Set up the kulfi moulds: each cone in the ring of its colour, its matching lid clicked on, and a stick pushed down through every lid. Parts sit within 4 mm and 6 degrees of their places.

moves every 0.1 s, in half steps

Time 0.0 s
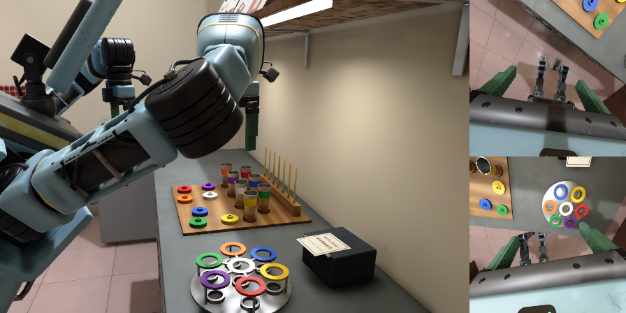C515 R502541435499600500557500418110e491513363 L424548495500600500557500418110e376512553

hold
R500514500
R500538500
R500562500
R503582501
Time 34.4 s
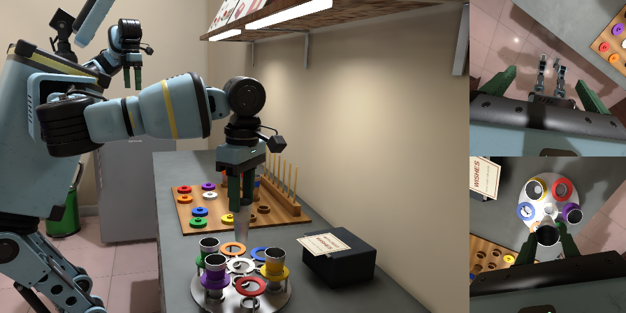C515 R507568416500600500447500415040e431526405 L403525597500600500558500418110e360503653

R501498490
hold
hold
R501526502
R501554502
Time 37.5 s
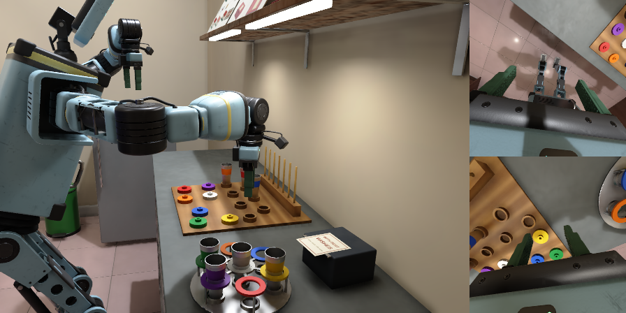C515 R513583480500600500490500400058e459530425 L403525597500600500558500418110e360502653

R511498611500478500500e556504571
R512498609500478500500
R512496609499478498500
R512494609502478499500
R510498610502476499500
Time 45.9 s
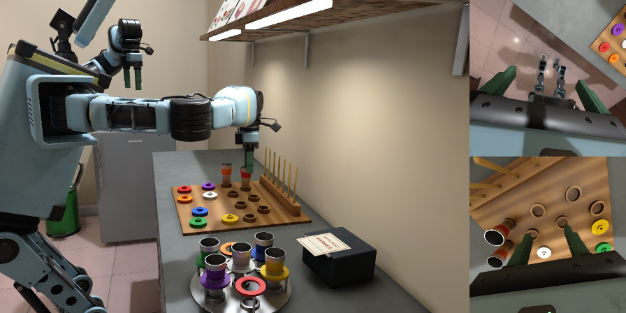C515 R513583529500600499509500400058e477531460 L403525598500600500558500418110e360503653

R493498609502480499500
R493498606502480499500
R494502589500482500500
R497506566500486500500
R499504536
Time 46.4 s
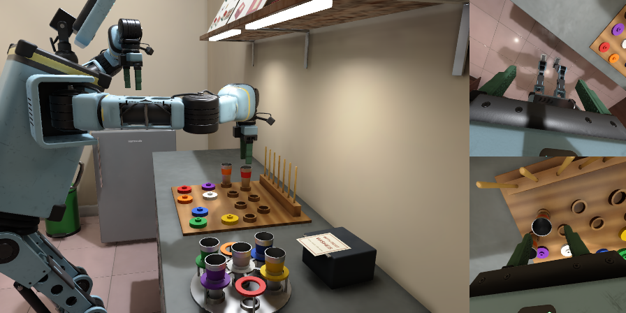C515 R511584554500600500526500403058e480531484 L403525598500600500558500418110e360503653

hold
R500500500
hold
R500504500
R500518500
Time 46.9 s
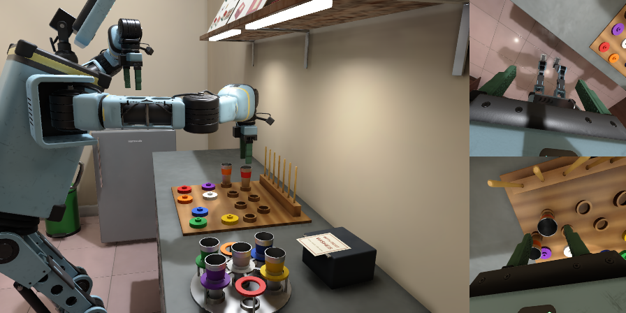C515 R511584556500600500526500404058e480531485 L403525597500600500558500418110e360503653

R500532500
R499538498
R500536500500498500460
R500524500500500500460
R500510500500500500460
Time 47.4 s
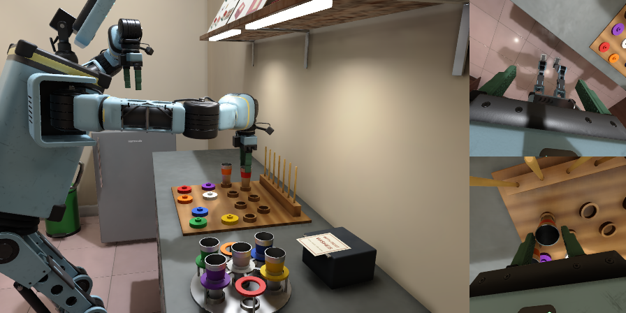C515 R511592556500600500527500404042e480535485 L403525598500600500558500418110e360503653

R500502500500500500460
R500502500500500500490
R500502500500500500490
R500502500500500500490
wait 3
R500474500
R500448493
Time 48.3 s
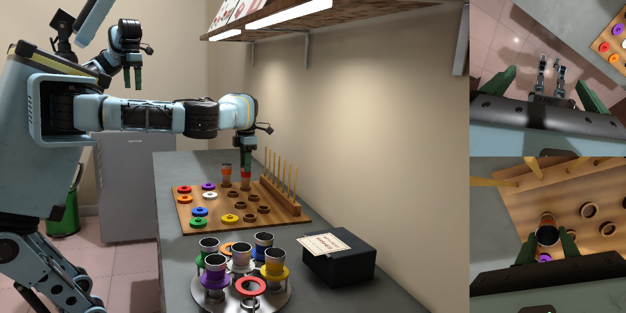C515 R511591556500600500527500404040e480534485 L403525598500600500558500418110e360503653

R501440464500504500500
R499452430500510500500e500474432
R501468407500514500500e495480413
R501482396501516502500
R499490394501516502500
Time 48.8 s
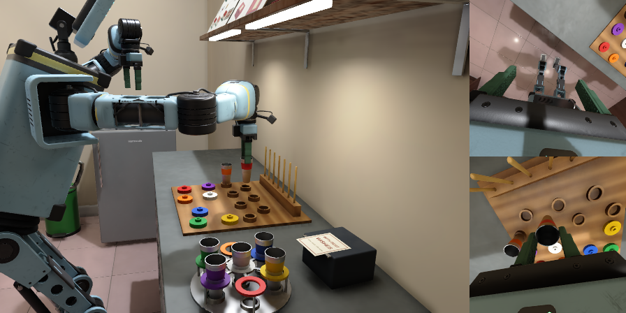C515 R511580540500600500519500402040e479529466 L403525597500600500558500418110e360503653

R498488392500516500500
R499488394498516501500
R499488394498518501500
R499490394500518500500
R501490393500516500500
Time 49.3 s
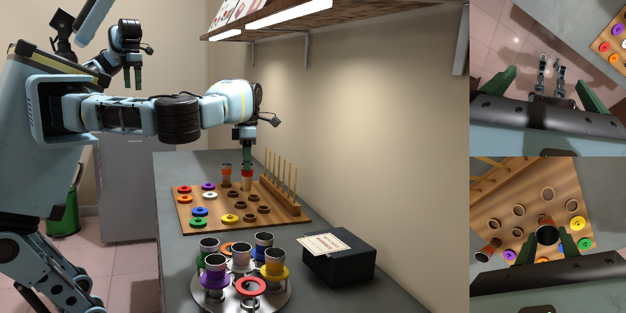C515 R511576508501600500501500400040e470529442 L403525598500600500558500418110e360503653

R501488393499516503500
R499488394499516503500
R499488394500516500500
R499488394500516500500
R499488394500516500500
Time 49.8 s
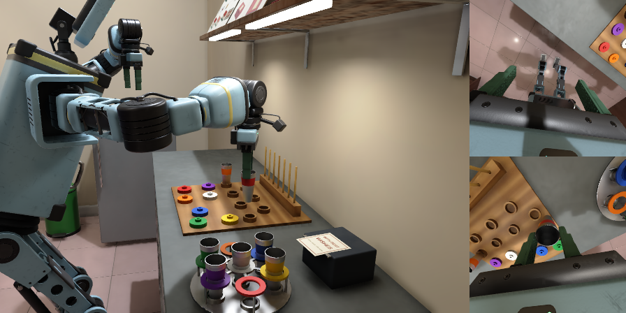C515 R511573478500600501486500401040e457528424 L403525597500600500558500418110e360503653

R501488393500516500500
R501490393498516501500
R499490394498516501500
R499490394500516500500
R499490394499516498500e462506470
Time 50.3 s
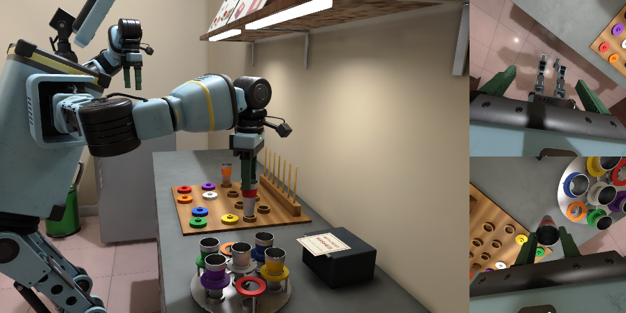C515 R511570452500600501473500404040e444528412 L403525598500600500558500418110e360503653

R501492393499518498500e466508476
R501496393500518500500e472506482
R500500391498516501500
R499500394498516501500
R501498396500516500500
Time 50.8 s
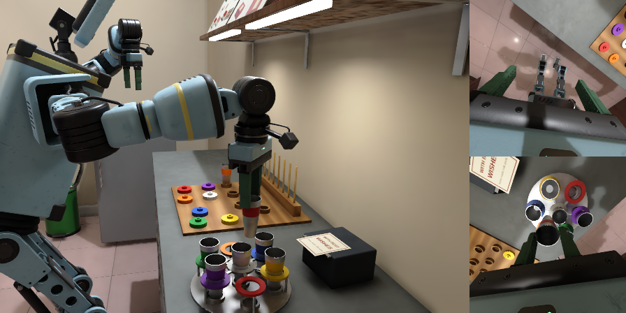C515 R512568419500600500456500410040e437529408 L403525597500600500558500418110e360503653

R499500397500516500500
R500500413499514498500
R502500435497510499500
R501500464
hold
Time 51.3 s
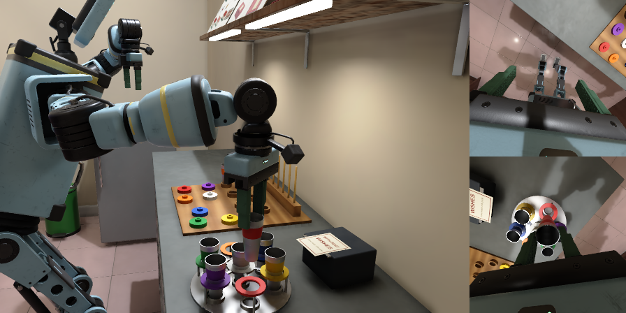C515 R511568399500600500447500415040e436528407 L403525597500600500558500418110e360503653

R500500500500500500500
hold
hold
R501526502
R501554502e495510496
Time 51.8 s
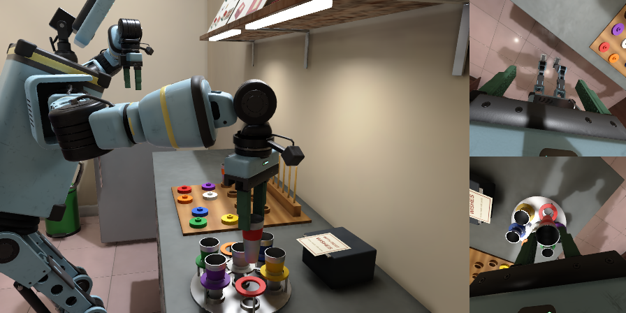C515 R512570399500600500447500415040e436528407 L403525598500600500558500418110e360502653

R500570500
R500572500
R500568500
R500560500
R500546500
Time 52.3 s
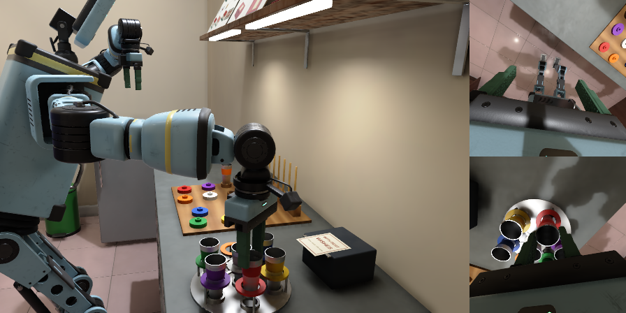C515 R512589399500600500447500415040e435530407 L403525597500600500558500418110e360503653

R500530500
R501516502
hold
R501506502
hold
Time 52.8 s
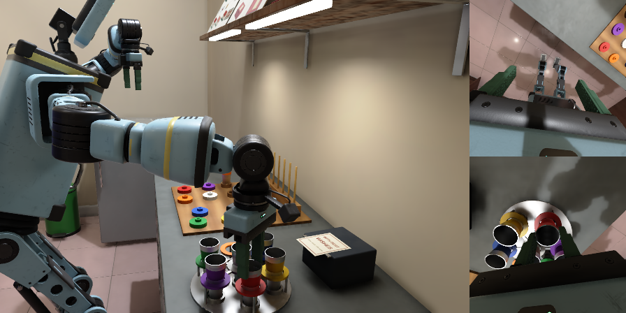C515 R511593399500600500447500415040e435530407 L403525598500600500558500418110e360503653

R501506502500500500518
R501504502
R500496500
R499468503
R497448514500498500500
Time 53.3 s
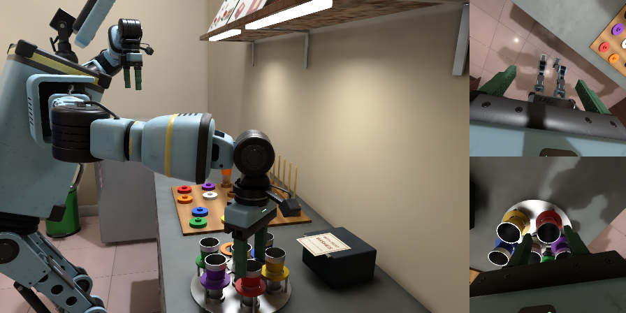C515 R512591399500600500447500415058e435530407 L403525597500600500558500418110e360503653

R494458551500492500500e490504495
R490480589500488500500e490506495
R490494608500484500500e496504498
R489498611501484502500
R489498611501484502500
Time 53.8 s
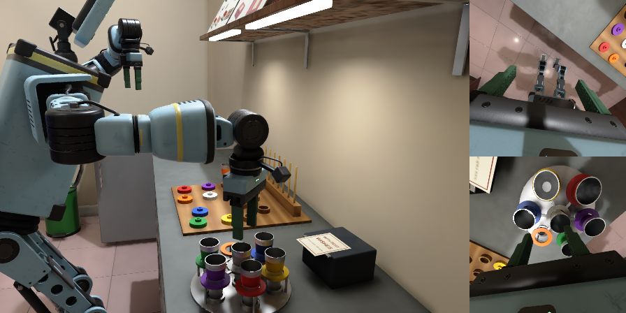C515 R509585425500600500458499409058e433530406 L403525597500600500558500418110e360502653

R487498610500484500500
R488498612502484499500
R488498609503484501500
R488498609501484502500
R489498611500484500500
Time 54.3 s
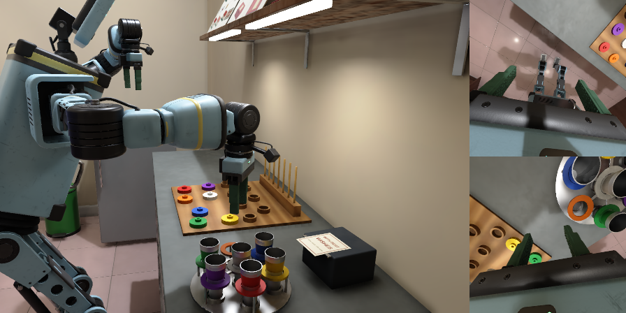C515 R505584455500600500472500404058e441529410 L403525597500600500558500418110e360502653

R488498609500484500500
R488498609500484500500
R488498609502484499500
R489498611503484501500
R488498609501484502500
